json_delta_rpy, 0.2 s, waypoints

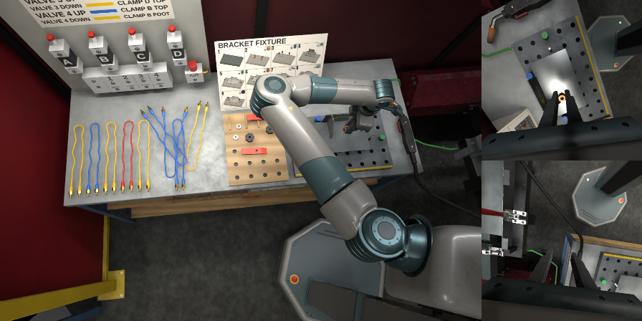R 486 -183 161, 0 0 -100, -34 94 0, 46. L 503 232 134, 0 1 -100, -100 -10 0, 17. Base. Camera -40 532 1199, 29 6 -96, 24 -97 2

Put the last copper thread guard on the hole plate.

{"right": {"position": {"x": 0.0, "y": -0.1, "z": 0.1}}, "left": {"position": {"x": 17.4, "y": -71.0, "z": -3.9}, "rotation": {"roll": -0.5, "pitch": 0.0, "yaw": 7.0}, "grip": 0.00}, "base": {"forward": 0.0, "left": 0.1, "turn_left": 0.0}}
